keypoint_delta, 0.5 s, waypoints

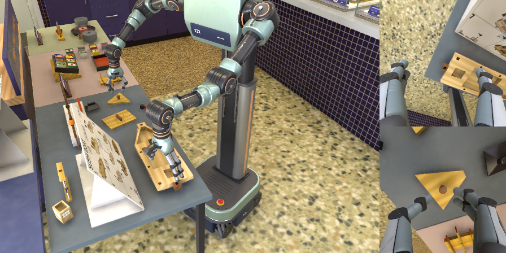R -447 948 1668, -5 100 -1, -99 -5 -12, 41, tips 0 -30 146, 12 28 147, -12 28 147. L -109 819 870, 0 100 0, -73 0 68, 126, tips 0 75 145, 12 -74 147, -12 -74 147. Base. Camera 1024, -1 59 81, 100 2 0

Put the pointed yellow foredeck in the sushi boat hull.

R501520501504500500495500499t500500500i500500500m500500500 L500500500
